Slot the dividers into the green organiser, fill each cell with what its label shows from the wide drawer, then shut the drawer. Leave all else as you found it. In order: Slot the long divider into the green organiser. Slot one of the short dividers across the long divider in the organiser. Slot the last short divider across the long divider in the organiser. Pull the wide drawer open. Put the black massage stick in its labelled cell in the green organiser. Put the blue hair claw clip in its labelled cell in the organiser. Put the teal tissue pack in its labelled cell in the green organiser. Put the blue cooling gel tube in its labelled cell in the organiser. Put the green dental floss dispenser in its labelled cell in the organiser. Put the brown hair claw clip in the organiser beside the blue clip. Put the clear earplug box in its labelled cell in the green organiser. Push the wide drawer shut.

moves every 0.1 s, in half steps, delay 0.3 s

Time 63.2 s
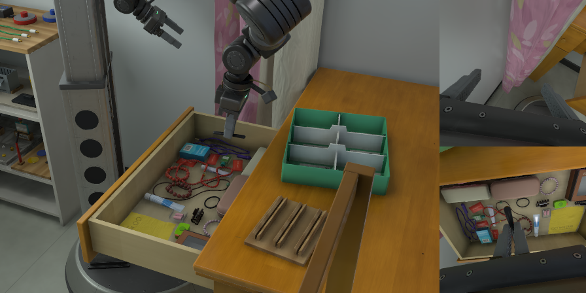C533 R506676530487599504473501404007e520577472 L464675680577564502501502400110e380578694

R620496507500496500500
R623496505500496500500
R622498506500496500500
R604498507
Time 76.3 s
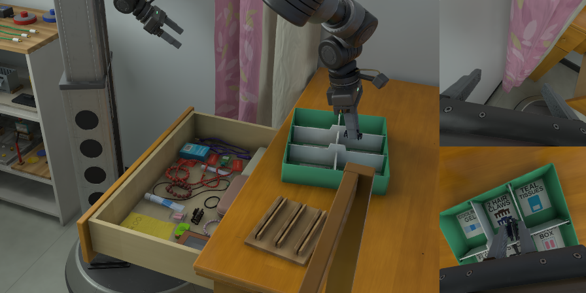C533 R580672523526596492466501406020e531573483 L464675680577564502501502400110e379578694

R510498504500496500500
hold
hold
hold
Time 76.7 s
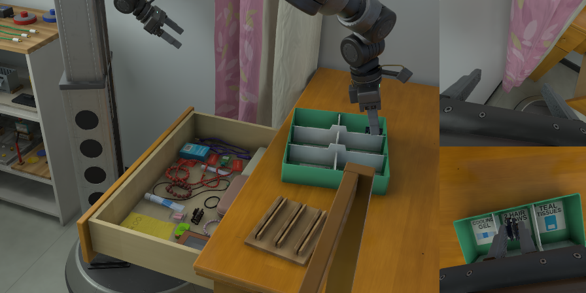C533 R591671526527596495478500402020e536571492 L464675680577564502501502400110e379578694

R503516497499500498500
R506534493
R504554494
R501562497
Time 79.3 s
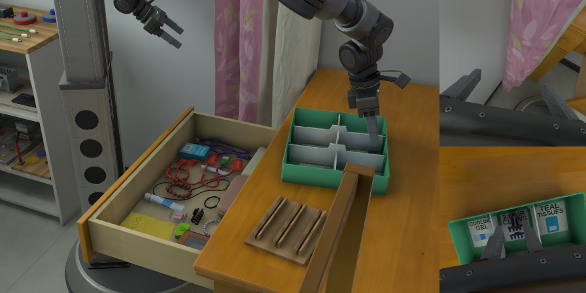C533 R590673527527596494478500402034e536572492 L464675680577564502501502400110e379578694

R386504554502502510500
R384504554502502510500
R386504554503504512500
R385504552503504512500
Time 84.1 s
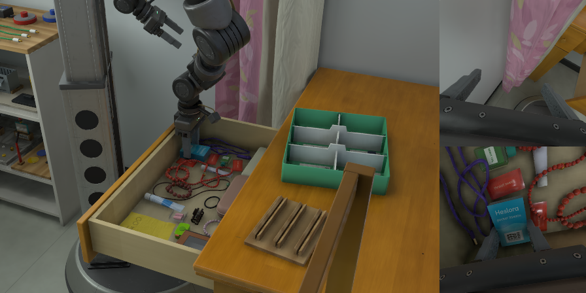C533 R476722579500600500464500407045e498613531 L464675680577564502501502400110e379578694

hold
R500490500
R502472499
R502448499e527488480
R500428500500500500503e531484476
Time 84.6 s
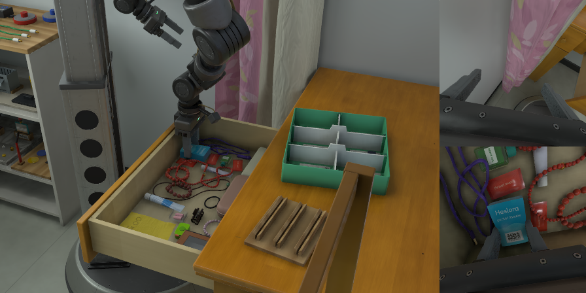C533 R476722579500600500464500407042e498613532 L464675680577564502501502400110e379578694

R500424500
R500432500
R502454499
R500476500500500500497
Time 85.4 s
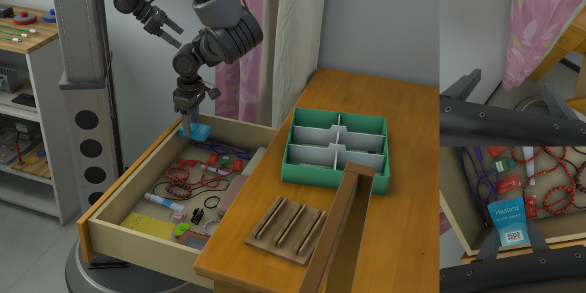C533 R477704579500600500464500407045e505610525 L464675680577564502501502400110e379578694

hold
hold
R500500500500500500503
R504496494500496500500
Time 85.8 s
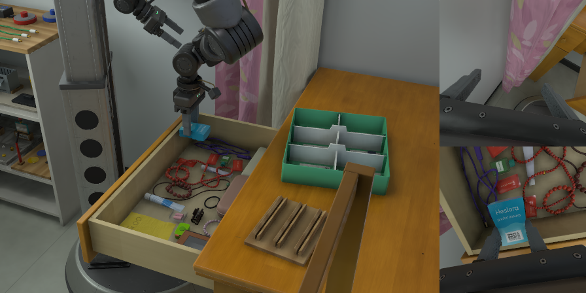C533 R477704579500600500464500407042e505610525 L464675680577564502501502400110e379578694

R514486486498488501500
R530472473498478501500
R544460460500468500497
R551452451500462500500
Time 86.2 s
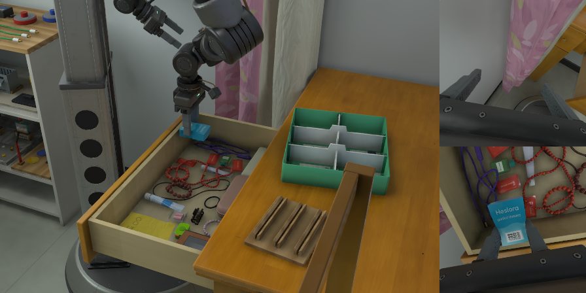C533 R477703578500600500466500406045e505610525 L464675680577564502501502400110e379578694

R554448447500460500500
R557446449500460500500
R557448449498460501500
R559448448498458501500
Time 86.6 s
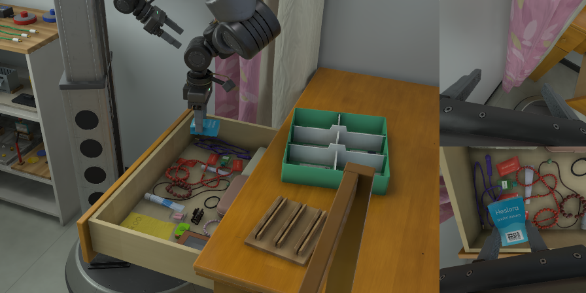C533 R486695571500600500487500401042e513605519 L464675680577564502501502400110e379578694

R559450448500458500500
R561452444500458500500e549434450
R565456443500458500500
R571460441498458501500
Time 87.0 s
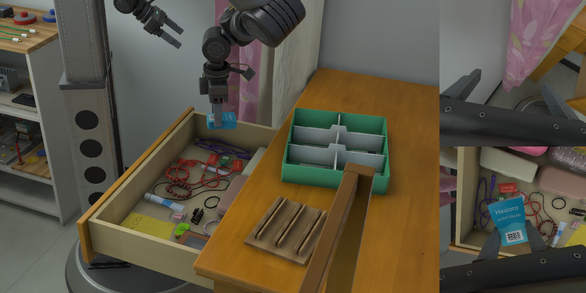C533 R497685561500600499515499401042e524594511 L464675680577564502501502400110e379578694

R577466440499460503500
R583472438501460502500
R592478434500460500500
R596486433500460500500
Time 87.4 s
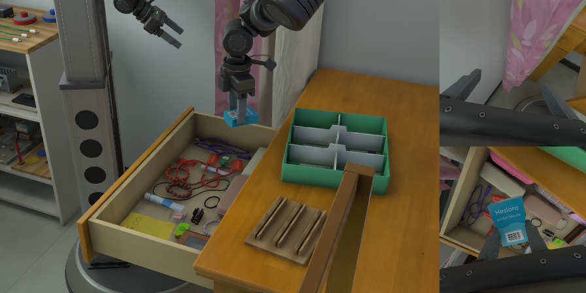C533 R510676549500600499543499410042e533581500 L464675680577564502501502400110e379578694

R600492433500462500500
R600496433500462500500
R600496433500462500500e505454470
R600498433500462500500e507458480
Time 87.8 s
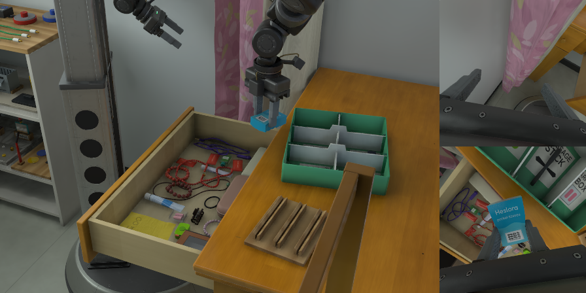C533 R528672537500600499565500424042e535569487 L464675680577564502501502400110e379578694

R603498434502464499500e508464488
R602498432500464500500
R602498432500464500500
R599498436500464500500
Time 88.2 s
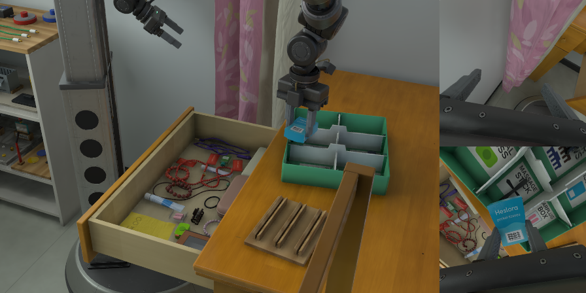C533 R548672524499600499582500443042e536560481 L464675680577564502501502400110e379578694

R597498436499464498500e508498514
R585496443499468498500e507506517
R564498456500476500500
R539498473500484500500
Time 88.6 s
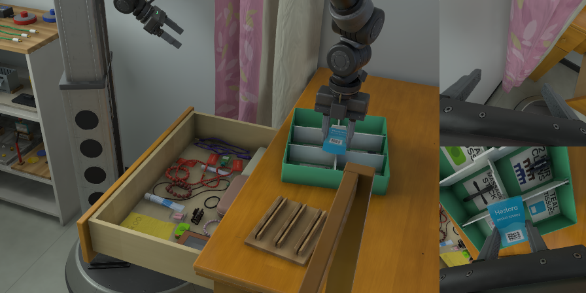C533 R568672511499600500593501464042e538556482 L464675680577564502501502400110e379578694

R517500489
hold
hold
hold
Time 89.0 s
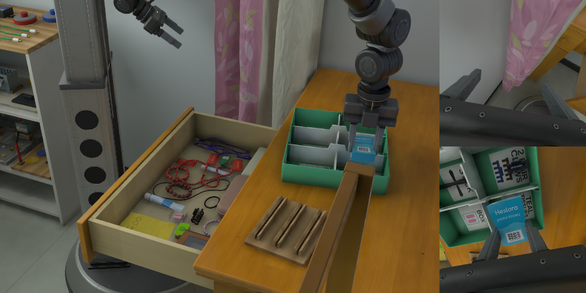C533 R579671503499600500598501479042e540557486 L464675680577564502501502400110e379578694

R500500500
hold
hold
hold
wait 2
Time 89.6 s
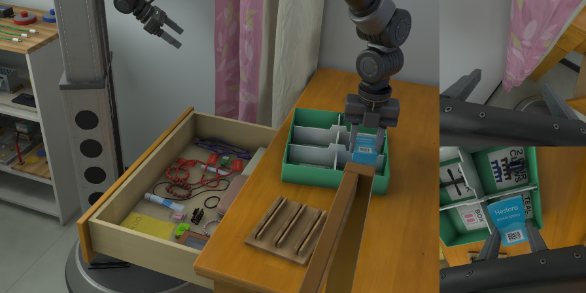C533 R579671503500600499598500479042e540557486 L464675680577564502501502400110e379578694

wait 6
R499516498
R497536497502502499500
R497556497
R500562500
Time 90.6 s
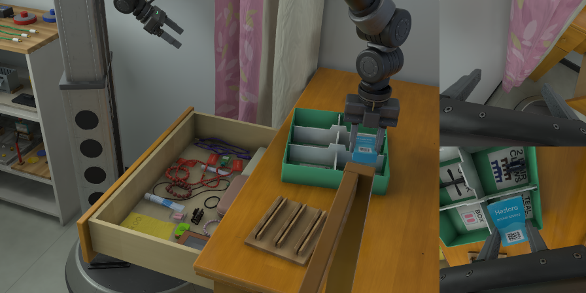C533 R579671503500600499598500479042e540557486 L464675680577564502501502400110e379578694

R501560502
R500552500
R500542500
R500532500
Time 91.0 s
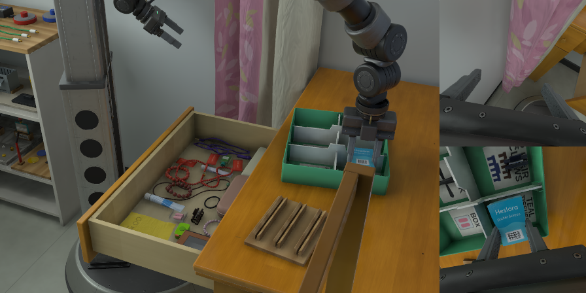C533 R579680502500600500598500478042e539564490 L464675680577564502501502400110e379578694

R500518500
hold
R500500500
hold
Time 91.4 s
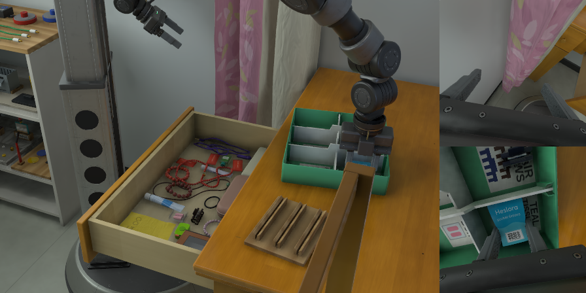C533 R579689503500600500598500478042e537573497 L464675680577564502501502400110e379578694

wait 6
R500500500500500500522
hold
hold
hold
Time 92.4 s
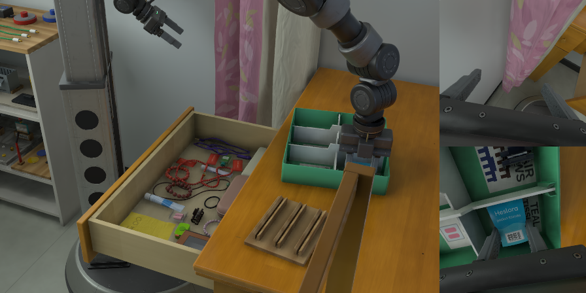C533 R579690502500600500598500478042e537573498 L464675680577564502501502400110e379578694

hold
R500486500
R500464500
R500432500
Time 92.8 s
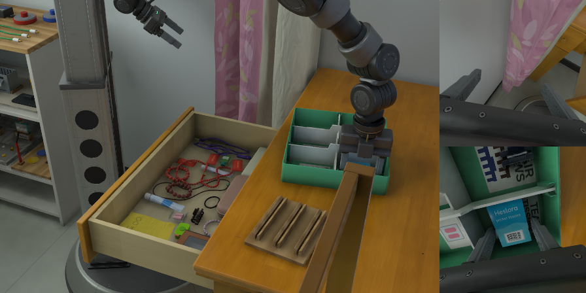C533 R579690502500600500598500478064e537573498 L464675680577564502501502400110e379578694

R497408499
R472410505500510500500
R434434514500522500500
R401468521501530502500
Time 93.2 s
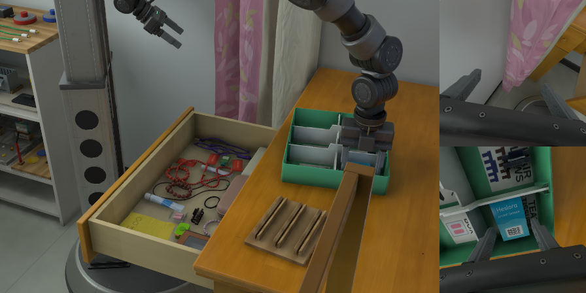C533 R579684503500600500598500478064e538567492 L464675680577564502501502400110e379578694

R385486526501536502500
R381498527501538502500
R380502528500540500500
R380504528500540500500e467518466
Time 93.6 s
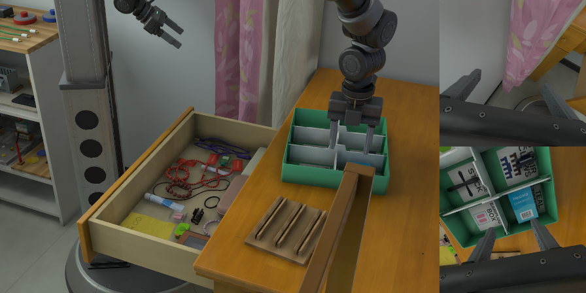C533 R568670505501600500594499467064e536556477 L464675680577564502501502400110e379578694

R380504528501538502500e470522475
R380502528501538502500e473524481
R378502529501538502500e472530485
R380504528500540500500e472536490
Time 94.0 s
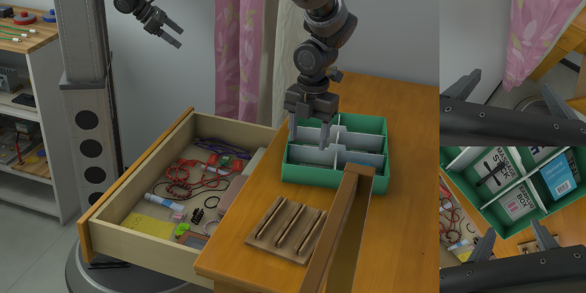C533 R545670510501600500582499443064e528558468 L464675680577564502501502400110e379578694

R381508525500540500500e472542496
R384516524500542500500e470548501
R388524522501542502500e467554505
R400532520501542502500e463558504
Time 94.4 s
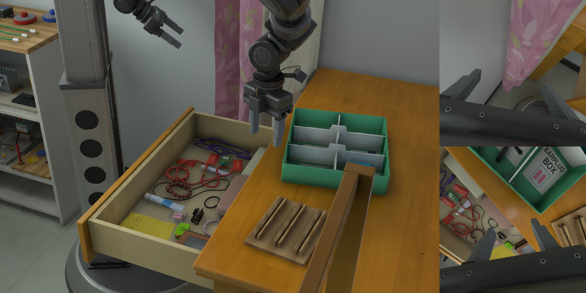C533 R521670515501600500565500424064e523564465 L464675680577564502501502400110e379578694

R403540516500542500500e456560503
R410548513500542500500e449560502
R416554511500542500500e444556499
R421560509500542500500e440554501
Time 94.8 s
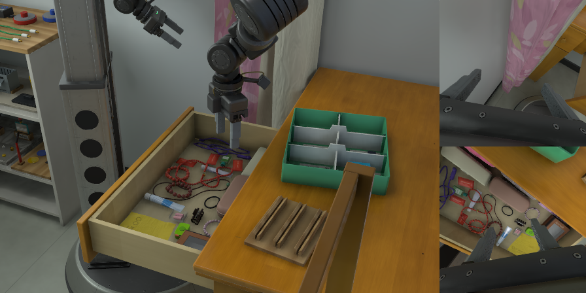C533 R500675520500600500541500409064e517574465 L464675680577564502501502400110e379578694

R425564507502542499500e438550502
R426566504502542499500
R428566504500542500500
R427566506500542500500
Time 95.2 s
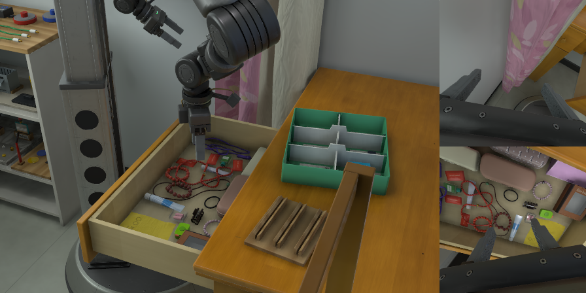C533 R483685522500600500513500401064e506586466 L464675680577564502501502400110e379578694

R430564507502540499500
R441552505502534499500
R456540503500526500500
R473524502500516500500
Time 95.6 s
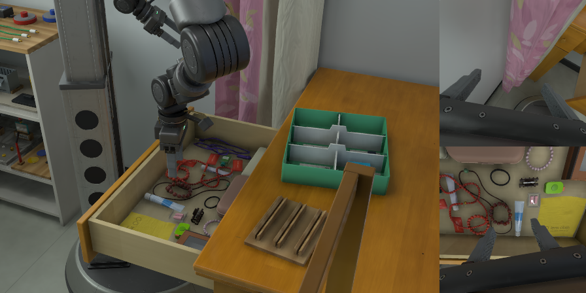C533 R468698523500600500483500401064e494596468 L464675680577564502501502400110e379578694

hold
hold
hold
R499510498500502500468
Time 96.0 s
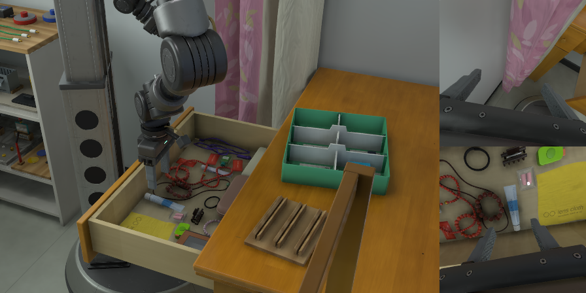C533 R459707524500600500465500406064e486601471 L464675680577564502501502400110e379578694

R499520498
R497526497500504500500
R497528497500504500500
R497530497500504500500
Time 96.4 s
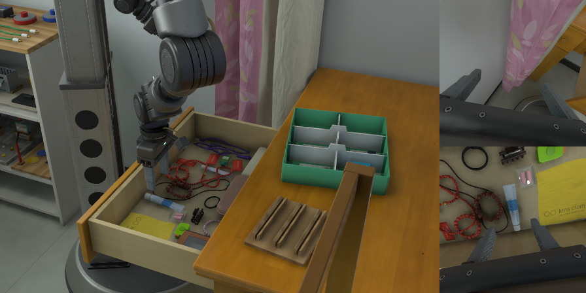C533 R458708523500600500464500407064e485602471 L464675680577564502501502400110e379578694

R499532498
R499536498500502500500
R499542498
R500542500
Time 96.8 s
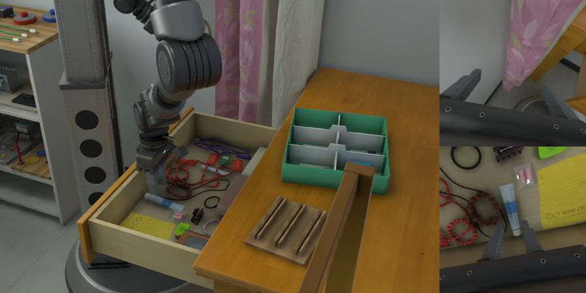C533 R458714523500600500462500408032e483604474 L464675680577564502501502400110e379578694

R500536500
R498522501e501510519
Re504504509
hold
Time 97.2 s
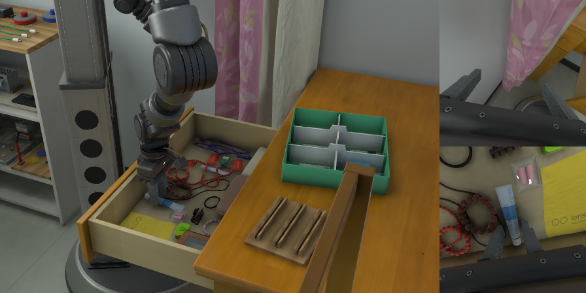C533 R458722523500600500461500408032e481607478 L464675680577564502501502400110e379578694

hold
R500500500
R500500500500500500497
hold
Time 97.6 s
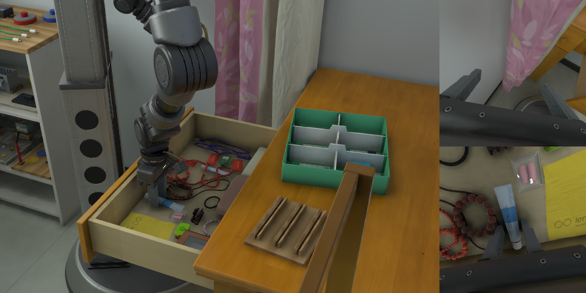C533 R458724523500600500461500408032e481608480 L464675680577564502501502400110e379578694

hold
R500500500500500500497
hold
R500500500500500500497
